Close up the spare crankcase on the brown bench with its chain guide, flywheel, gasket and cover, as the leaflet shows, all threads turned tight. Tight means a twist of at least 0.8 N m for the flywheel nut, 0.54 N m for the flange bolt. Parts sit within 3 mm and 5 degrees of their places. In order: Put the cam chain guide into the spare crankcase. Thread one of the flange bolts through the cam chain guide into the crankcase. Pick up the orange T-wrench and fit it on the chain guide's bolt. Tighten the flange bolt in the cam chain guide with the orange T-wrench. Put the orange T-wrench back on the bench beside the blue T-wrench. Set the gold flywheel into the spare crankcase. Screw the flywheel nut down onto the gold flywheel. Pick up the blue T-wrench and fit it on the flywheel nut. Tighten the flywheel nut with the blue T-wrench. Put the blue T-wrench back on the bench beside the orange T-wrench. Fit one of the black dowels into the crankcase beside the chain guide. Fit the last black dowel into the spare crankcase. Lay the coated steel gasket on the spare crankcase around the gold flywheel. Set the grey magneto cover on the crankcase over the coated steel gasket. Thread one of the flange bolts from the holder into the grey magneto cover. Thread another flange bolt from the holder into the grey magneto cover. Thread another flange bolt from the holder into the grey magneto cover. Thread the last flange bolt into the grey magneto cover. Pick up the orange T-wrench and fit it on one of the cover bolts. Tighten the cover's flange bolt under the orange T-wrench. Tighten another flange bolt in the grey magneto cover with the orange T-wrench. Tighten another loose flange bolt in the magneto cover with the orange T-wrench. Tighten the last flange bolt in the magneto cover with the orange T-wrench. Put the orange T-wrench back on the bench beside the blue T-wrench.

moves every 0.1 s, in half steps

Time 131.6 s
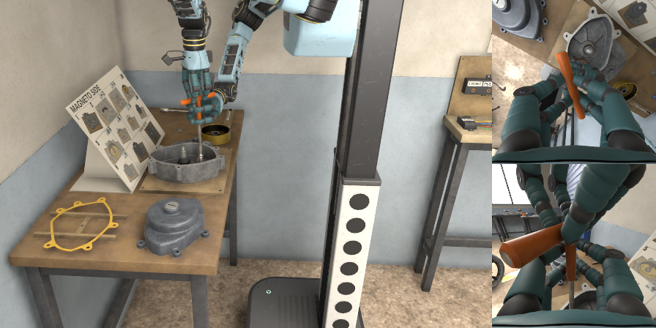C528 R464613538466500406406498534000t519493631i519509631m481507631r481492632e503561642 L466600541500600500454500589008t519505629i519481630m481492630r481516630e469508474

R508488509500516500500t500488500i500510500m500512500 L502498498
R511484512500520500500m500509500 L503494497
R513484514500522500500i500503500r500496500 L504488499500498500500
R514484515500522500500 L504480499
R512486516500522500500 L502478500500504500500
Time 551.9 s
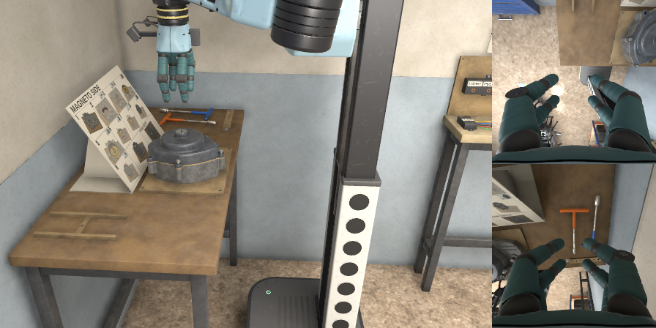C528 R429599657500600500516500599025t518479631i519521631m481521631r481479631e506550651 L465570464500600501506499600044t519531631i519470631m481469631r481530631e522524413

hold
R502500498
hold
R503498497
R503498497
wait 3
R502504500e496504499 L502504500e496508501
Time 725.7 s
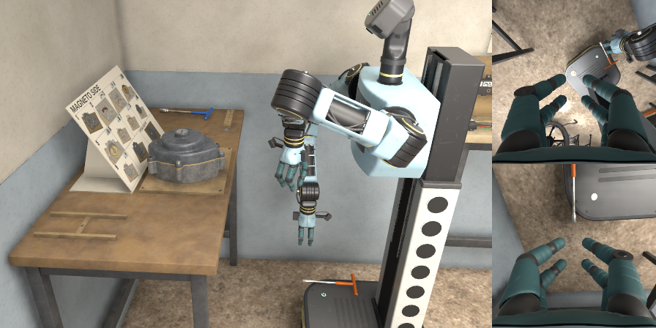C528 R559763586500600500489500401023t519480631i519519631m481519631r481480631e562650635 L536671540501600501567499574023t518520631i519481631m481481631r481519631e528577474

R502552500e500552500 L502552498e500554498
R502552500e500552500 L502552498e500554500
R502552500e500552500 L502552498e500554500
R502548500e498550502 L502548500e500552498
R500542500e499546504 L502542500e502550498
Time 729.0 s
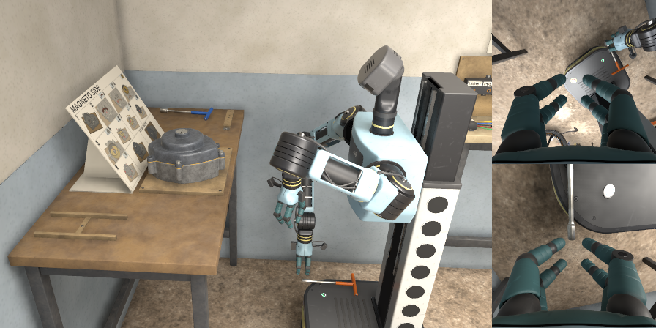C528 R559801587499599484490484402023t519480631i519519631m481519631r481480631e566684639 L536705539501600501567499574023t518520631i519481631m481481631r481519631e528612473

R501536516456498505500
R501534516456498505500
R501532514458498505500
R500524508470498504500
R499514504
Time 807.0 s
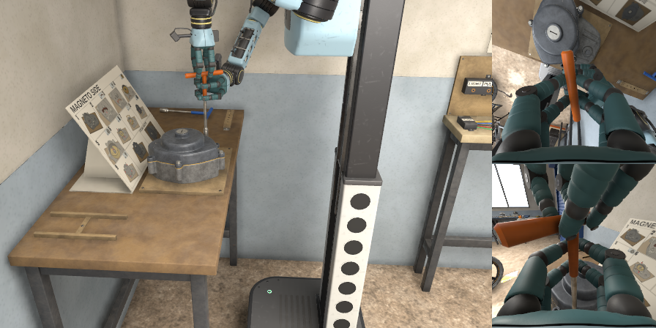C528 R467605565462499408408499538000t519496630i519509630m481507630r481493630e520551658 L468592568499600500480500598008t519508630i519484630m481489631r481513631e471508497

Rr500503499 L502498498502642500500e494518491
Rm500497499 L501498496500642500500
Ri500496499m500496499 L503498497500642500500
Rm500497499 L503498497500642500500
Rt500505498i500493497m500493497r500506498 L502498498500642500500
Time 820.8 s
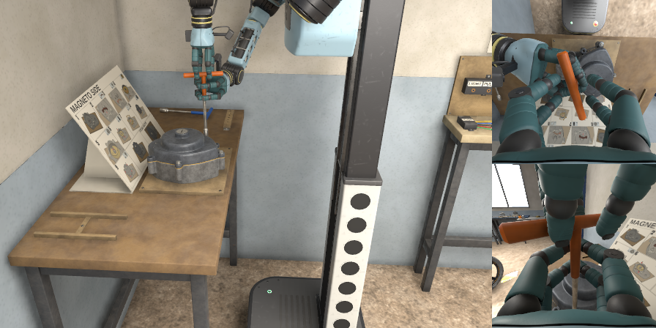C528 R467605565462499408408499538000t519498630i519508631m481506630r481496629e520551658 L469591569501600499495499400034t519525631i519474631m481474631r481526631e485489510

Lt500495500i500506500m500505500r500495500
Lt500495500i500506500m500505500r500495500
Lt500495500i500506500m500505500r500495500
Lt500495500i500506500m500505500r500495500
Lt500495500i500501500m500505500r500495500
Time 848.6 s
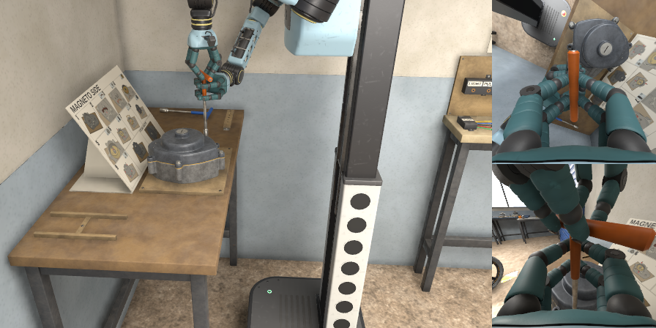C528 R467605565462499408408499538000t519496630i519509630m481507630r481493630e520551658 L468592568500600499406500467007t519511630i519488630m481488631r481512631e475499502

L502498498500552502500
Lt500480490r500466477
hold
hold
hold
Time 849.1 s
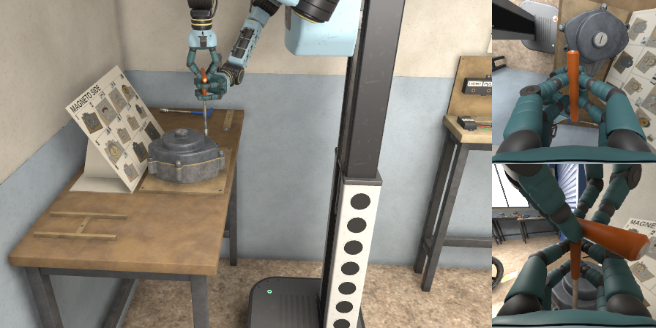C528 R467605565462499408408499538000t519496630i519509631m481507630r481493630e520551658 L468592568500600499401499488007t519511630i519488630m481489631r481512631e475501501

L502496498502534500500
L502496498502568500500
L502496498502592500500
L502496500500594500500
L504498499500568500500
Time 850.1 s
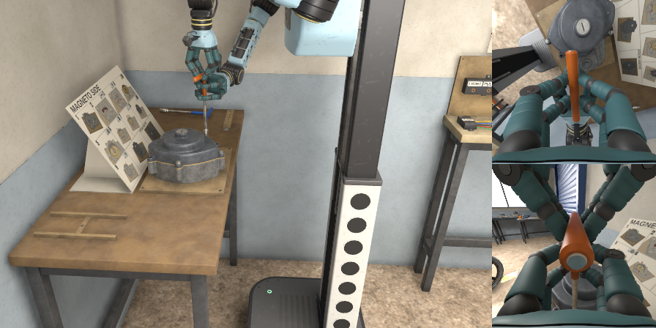C528 R467605565462499408408499538000t519496630i519509631m481507630r481493630e520551658 L468592568499600499411500545007t519511630i519488630m481490630r481513631e473504499

L502496500502562500500
L502496500502586500500
L502498500500588500500
L502498500500564500500
L504496499500536500500
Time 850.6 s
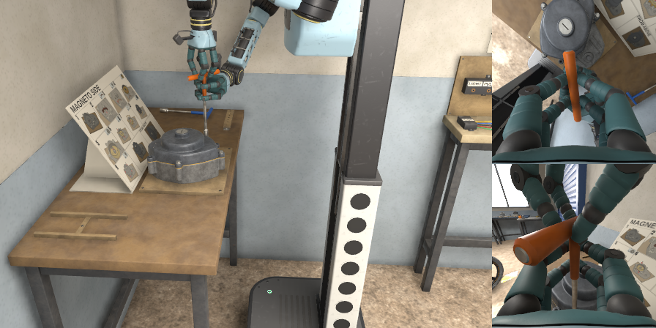C528 R467605565462499408408499538000t519496630i519509631m481507630r481493630e520551658 L468592568500600500442500581007t519510629i519486631m481491630r481514631e472507498

L504496499t499483491
Ri500497498
hold
hold
Ri500497499 L504496499502492500500
L504496499502476500500
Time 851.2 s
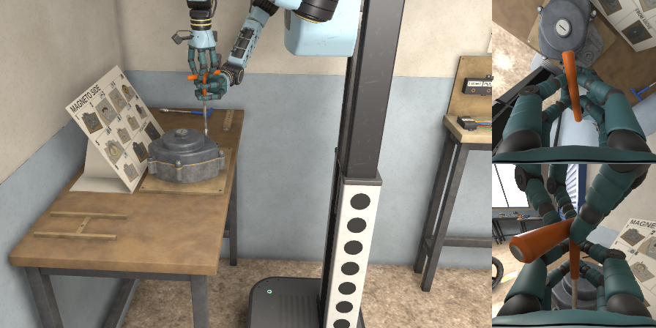C528 R467605565462499408408499538000t519496630i519509630m481507630r481493630e521551658 L468592568500600500444500583007t519510629i519486631m481491630r481514631e471507498

L504496499500466500500
L504496499500464500500i501537475m501531479r501462474
L503496497500474500500
Lt499480490i501534476
L503494495
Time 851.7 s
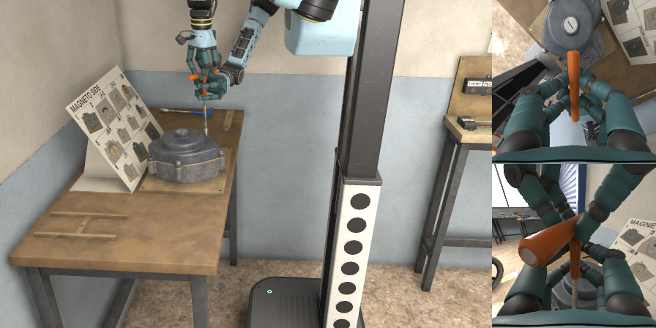C528 R467605565462498408408499538000t519496630i519509630m481507630r481493630e521551658 L468592569500600500428500569007t519512630i519489630m481490630r481513631e472506498

L503492497
Ri500496499 L503488497
L503484497
L502482498
L502482498
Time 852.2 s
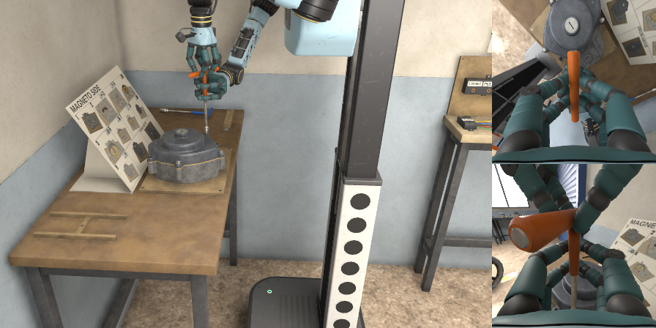C528 R467605565462498408408499538000t519496630i519509631m481507630r481493630e520551658 L468590568500600500428500569007t518512630i519489630m481490630r481513631e472505498

L502486498
hold
hold
hold
L503498497500464500500
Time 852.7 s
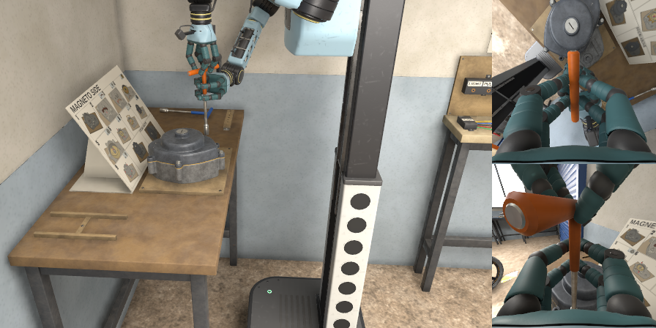C528 R467605565462499408408499538000t519496630i519509631m481507630r481493630e520551658 L468589568500600500428500569007t518512630i519489630m481490630r481513631e472505497

Rt500497500i500501499m500501500r500499500 L503498497500430500500
Rt500489501i500507500m500508501r500492501 L503498497500404500500
Rt500485501i500512501m500512501r500488501 L503498497500398500500
R505494503502506500500t500487501i500511501m500511501r500489501 L503496497500396500500
R508488508502512500500t500493500m500507500 L503496497500396502500e513476513
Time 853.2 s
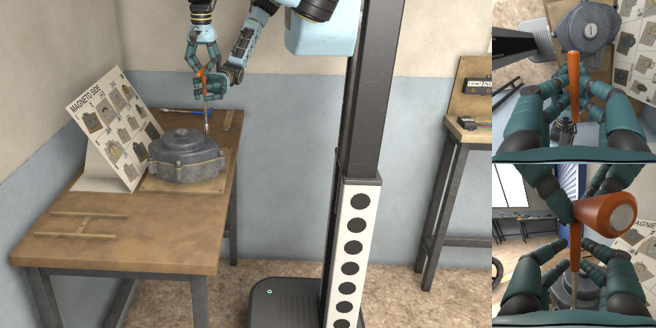C528 R467605565461499408408499539019t519482631i519518631m481516631r481484631e521551658 L468589569500600500401500515007t518512630i519489630m481490630r481513631e473502499

R511484512502516498500i500503500 L503498497500396500500
R513482513502518498500 L505498497500396500500
R513482513502520498500 L503498497500396500500
R513484512502518500500t500501500i500499500 L503496497500402500500
R508488508500514500500 L502496498500430500500
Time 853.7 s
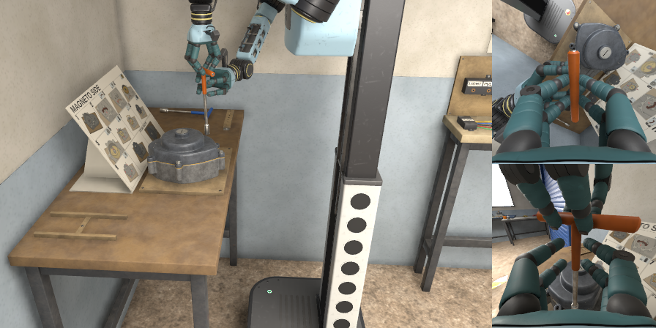C528 R469602568450501413413500550025t519480631i519521631m481519631r481481631e528548661 L469589568500600500414500448007t518512630i519489630m481490630r481513631e476497502

L502498498500462500500
L502498498
hold
hold
R503498497
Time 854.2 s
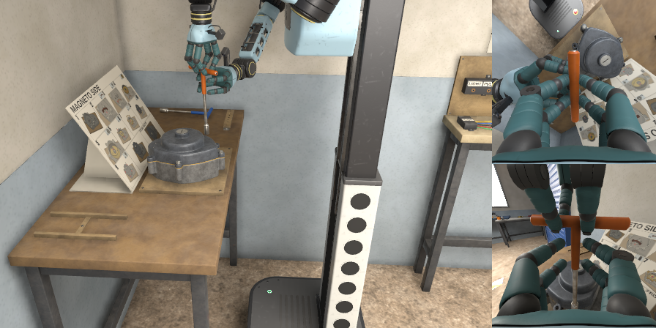C528 R469601570447500415415500553023t519480631i519520631m481519631r481481631e529548662 L469589569500600499429500430007t518512630i519489630m481490630r481513631e477496502

hold
Lt500481491i500534477r500463473
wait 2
R502496500500500498500
R500492500
hold
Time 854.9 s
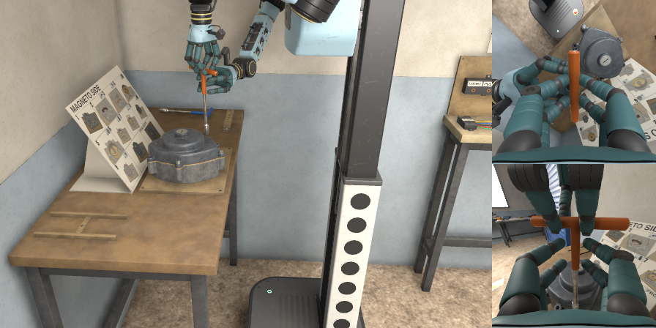C528 R469601570447501415415501553023t519480631i519520631m481519631r481481631e529547662 L469589568500600499429500430007t518512630i519489630m481490630r481513630e477496502

R502494500
R502498500
hold
hold
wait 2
R502500498t500505500i500495500m500495500r500506500
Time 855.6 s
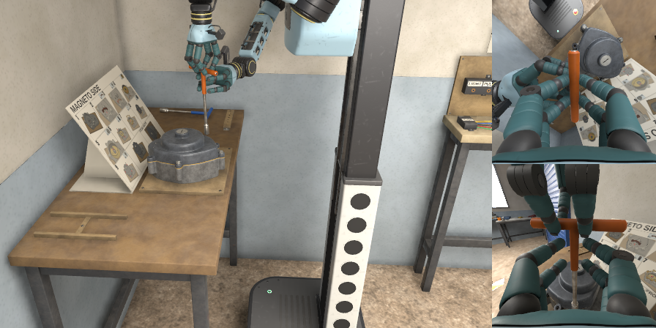C528 R469600570447501415415501553023t519481631i519520631m481519631r481481631e529547662 L469589568500600499429500430007t518512630i519489630m481490630r481513630e477496502

hold
Rt500505500i500495500m500495500r500506500
Rt500505500i500495500m500495500r500506500
Rt500505500i500495500m500495500r500506500
Rt500505500i500495500m500498500r500501500
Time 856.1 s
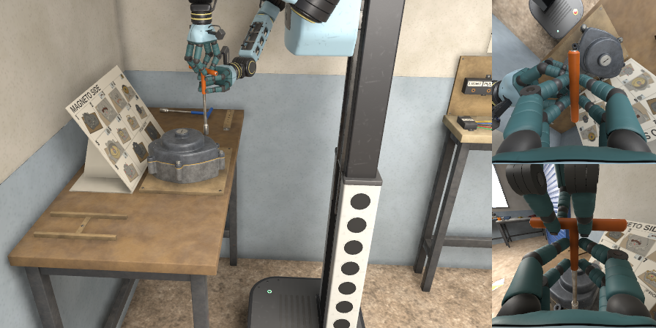C528 R469600570447501415415501553010t519488632i519514632m481514632r481488632e529547662 L469589568500600499429500430007t518512630i519489630m481490630r481513630e477496502

Rt500503498i500494497m500494497r500507497
R502498498t500508495i500486493m500485493r500515492
Rt500514493i500478489m500478489r500523488
Ri500478489m500478489r500523488
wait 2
Lt500490496i500519490m500517491r500479489
Lt500500499i500501500m500501500r500501500
Lt500502500i500498500m500498500r500502500
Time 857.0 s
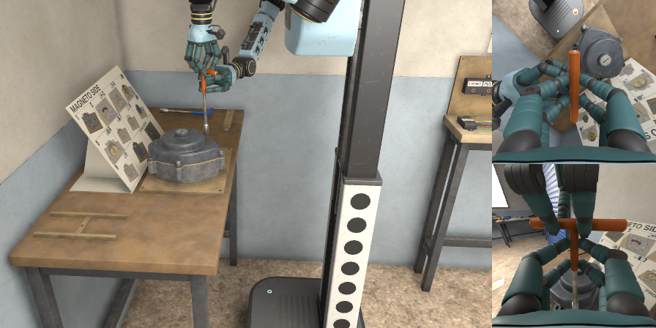C528 R469600570447501415415501553007t519489630i519512631m481512631r481489631e529547662 L469589569500600500429500430010t519513630i519487631m481488631r481514631e477496502

Lt500504500i500496500m500496500r500504500
Lt500505501i500495500m500493500r500505500
Lt500505501i500494500m500493500r500505500
Li500496500m500495500r500503500
Lm500498500
hold
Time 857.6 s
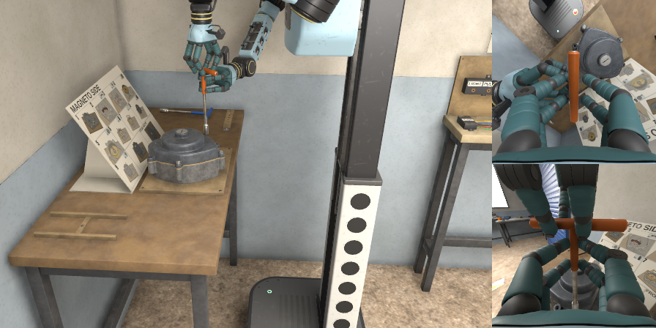C528 R469600570447501415415501553007t519489630i519512631m481512631r481489631e529547662 L469588568500600499429500430023t519519631i519481631m481480631r481519631e477496502

L503496497
L503484497
L503462497
L502446489500504500500
L499440478500514500500
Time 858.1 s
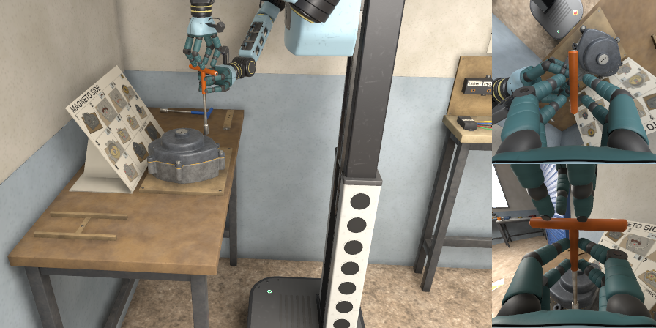C528 R469600570447501415415501553007t519489630i519512631m481512631r481489631e529547662 L469584568500600500429500430023t519519631i519480631m481480631r481519631e478493501

R503494497 L497444451500528500500
R503490497 L495450423500546500500
R502480498 L493460395500562500500
R501470496 L491468375500574500500
R495458495 L493478366500576500500
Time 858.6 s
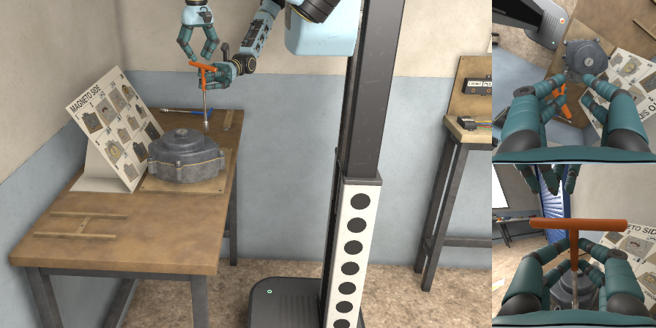C528 R469597570447501415415501553007t519489630i519512631m481512631r481489631e530545663 L467573550500600500407500463023t519520631i519480631m481480631r481519631e477488482

R482450494500502500500 L494484370498574500500
R457450493500504500500 L497488382498566500500e521506389
R428458491500506500500 L498492396498558500500e524508403
R405470488500510502500 L499496420498542498500
R391480487500512502500 L500498453498526498500
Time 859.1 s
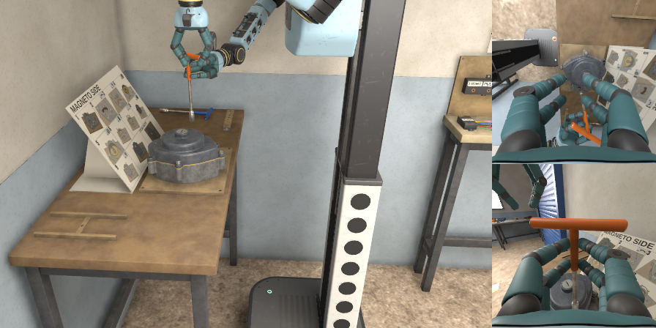C528 R456589569443501418418501557007t519489630i519512631m481512631r481489631e528544663 L466571528500600501400500505023t519520631i519480631m481480631r481519631e481489458

R386492486500512502500e434524471
R391500487500512502500 L501500494
R403508489500510500500
R420518491500510500500
R443524492
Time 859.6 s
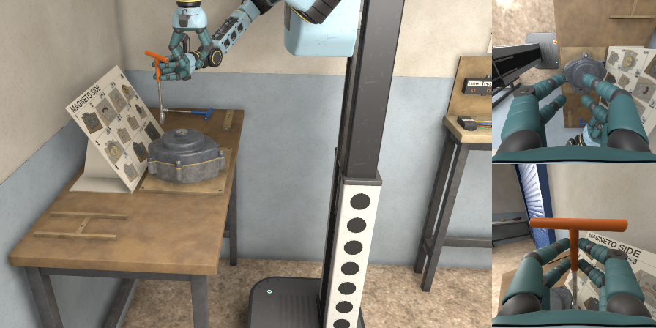C528 R434590566438500422422500562007t519489630i519512631m481512631r481489631e515549657 L465571526500600500400500508023t519520631i519480631m481480631r481519631e482490456

R464528494
R483526496
R493518497
R500510498
hold
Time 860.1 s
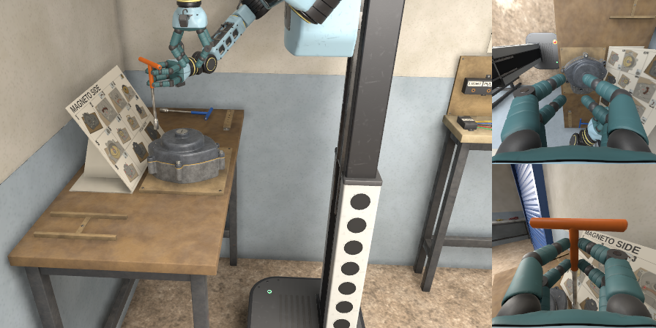C528 R430595566437500422422500563007t519489630i519512631m481512631r481489631e512552653 L465571526500600500400500508023t519520631i519480631m481480631r481519631e482490456

hold
hold
R503502493500494500500
R506508490500488500500
R507514486498482502500
R510518488498480502500
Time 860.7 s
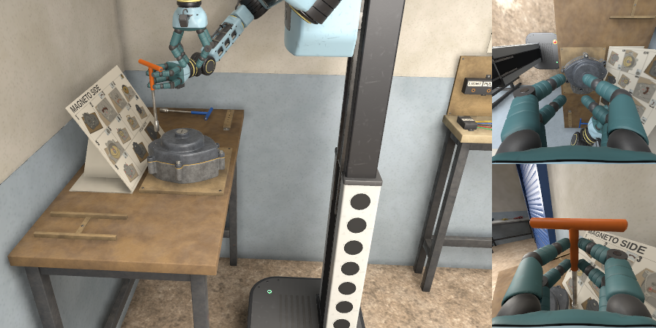C528 R431596565440500420420500560007t519489630i519512631m481512631r481489631e509552652 L465571526500600500400500508023t519520631i519480631m481480631r481519631e482490456

R510518488498482500500
R508516490500486500500
R507516492
R503514495
R502512498
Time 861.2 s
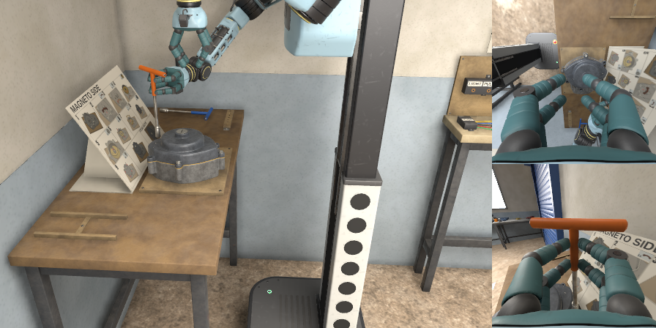C528 R432600563449499414414500551007t519489630i519512631m481512631r481489631e506552649 L465571526500600500400500508023t519520631i519480631m481480631r481519631e482490456

R502508500
R502504500
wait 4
R503498497
hold
R503500495
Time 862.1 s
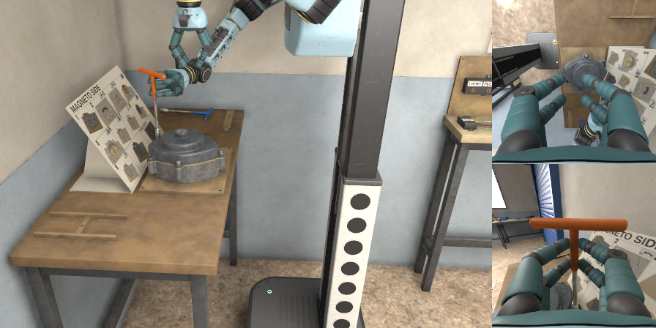C528 R432601563449499414414500551007t519489630i519512631m481512631r481489631e505553649 L465571526500600500400500508023t519520631i519480631m481480631r481519631e482490456

R503502497
R502504498
hold
R502502498
R504502499
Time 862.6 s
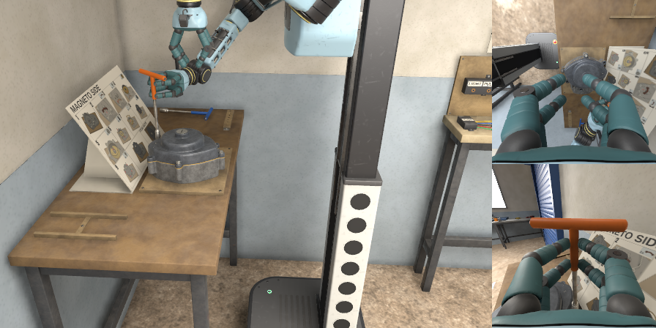C528 R432602563449499414414500551007t519489630i519512631m481512631r481489631e505554648 L465571526500600500400500508023t519520631i519480631m481480631r481519631e482490456

hold
hold
hold
R502500498 L483502518500484500500
R502502498 L463506539500468500500
